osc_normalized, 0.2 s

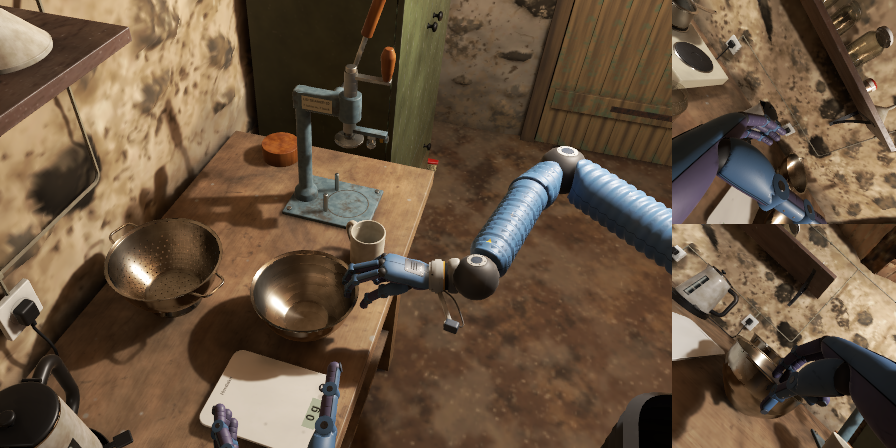R 762 -112 973, 70 14 -70, 69 13 71, 33, tips 15 18 144, 23 65 142, 6 66 142, -9 32 70. L 736 308 1283, 56 -82 7, -79 -52 33, 116, tips 15 27 139, 23 -111 142, 6 -111 142, -11 -111 137. Camera 566 615 1864, 23 -70 -68, -95 -32 1

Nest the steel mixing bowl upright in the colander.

[-0.001, 0.006, -0.007, 0.000, 0.000, 0.000, 0.56, 0.000, 0.035, 0.001, -0.004, -0.030, -0.001, 0.001, -0.029, -0.001, 0.000, 0.000, 0.000, 0.000, 0.000, 0.000, 0.000, 0.000, 0.000, -1.00, 0.000, 0.000, 0.000, 0.000, 0.000, 0.000, 0.000, 0.000, 0.000, 0.000, 0.000, 0.000]
